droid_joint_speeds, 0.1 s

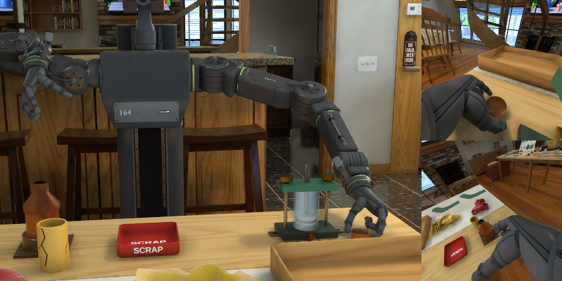R joints -8 104 26 142 77 -57 132, 432 -212 290, 34 70 -62, 72 -62 -31, 81, tips 13 -10 103, 18 89 104, 3 90 105, -11 90 102, -24 88 86. L joints 65 64 -92 61 94 -7 58, 642 493 16, 52 -50 -69, -69 -72 0, 37, tips 13 -6 104, 12 -73 105, 5 -37 62, -8 -33 55, -18 -33 50. Torso joints 589. Base. Camera 1762 73 447, -98 7 -19, 8 100 -1

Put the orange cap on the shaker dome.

[0.00, 0.00, 0.00, 0.00, 0.00, 0.00, 0.00, 0.00, 0.000, 0.000, 0.000, 0.000, 0.000, 0.000, 0.000, 0.000, 0.000, 0.000, 0.000, 0.000, 0.000, 0.000, 0.000, 0.00, 0.00, 0.00, 0.00, 0.00, 0.00, 0.00, 0.55, 0.000, 0.000, 0.000, 0.000, 0.000, 0.000, 0.000, 0.000, 0.000, 0.000, 0.000, 0.000, 0.000, 0.000, 0.000, 0.000, 0.000, 0.000, 0.00]
